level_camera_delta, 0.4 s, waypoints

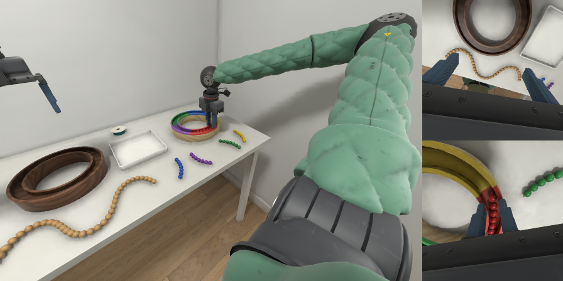R 1 365 652, 0 100 0, 71 0 -70, 23. L -452 171 345, 0 100 0, 69 0 73, 110. Camera 431, 0 58 82, 100 0 0

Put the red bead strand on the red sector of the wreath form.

R500476501500500500517 L500500500500500500500
